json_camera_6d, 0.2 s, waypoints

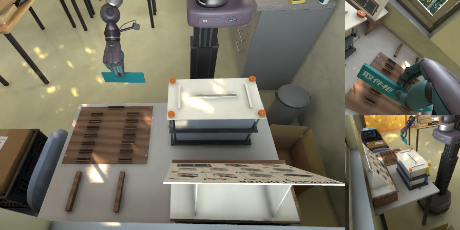R -225 -188 897, 5 58 82, -3 82 -58, 4, tips 16 38 122, 23 57 124, 6 56 124, -10 43 56, -22 42 51. Base. Camera 917, -6 -57 -82
{"arm": {"position": [-0.225, -0.188, 0.897], "rotation": [0.998, -0.003, -0.056, -0.030, 0.816, -0.577], "gripper": 0.004, "thumb": [0.016, 0.038, 0.122], "index": [0.023, 0.057, 0.124], "middle": [0.006, 0.056, 0.124], "ring": [-0.010, 0.043, 0.056], "little": [-0.022, 0.042, 0.051]}, "base": [0.000, 0.000, 0.000]}

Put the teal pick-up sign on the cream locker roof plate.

{"arm": {"position": [-0.160, -0.187, 0.865], "rotation": [0.999, 0.002, -0.050, -0.030, 0.819, -0.573], "gripper": 0.000, "thumb": [0.016, 0.045, 0.120], "index": [0.023, 0.053, 0.123], "middle": [0.006, 0.052, 0.122], "ring": [-0.010, 0.043, 0.056], "little": [-0.021, 0.042, 0.051]}, "base": [0.000, 0.000, 0.000]}
